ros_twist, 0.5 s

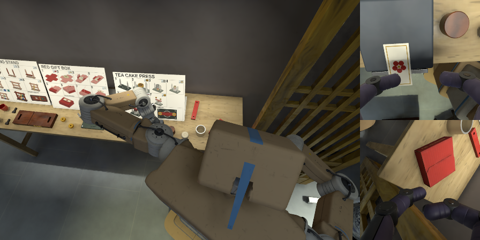R 354 55 149, 22 50 -84, 33 77 55, 0, tips 0 0 146, 0 11 108. L 144 484 118, 2 -3 -100, 49 -87 3, 47, tips 0 32 130, 0 -31 130. Base. Camera -133 26 1148, 35 33 -88, 61 -79 -5

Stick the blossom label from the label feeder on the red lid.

right_twist: {linear: {x: 0.000, y: 0.000, z: 0.000}, angular: {x: 0.00, y: 0.00, z: 0.00}}
right_gripper: {position: 0.000}
right_thumb: {thumb_x: 0.000, thumb_y: 0.000, thumb_z: 0.000}
right_index: {index_x: 0.000, index_y: 0.000, index_z: 0.000}
left_twist: {linear: {x: -0.033, y: 0.041, z: -0.003}, angular: {x: 0.04, y: 0.03, z: -0.01}}
left_gripper: {position: 0.047}
left_thumb: {thumb_x: 0.000, thumb_y: 0.000, thumb_z: 0.000}
left_index: {index_x: 0.000, index_y: 0.000, index_z: 0.000}
cmd_vel: {linear: {x: 0.000, y: 0.000}, angular: {z: 0.000}}
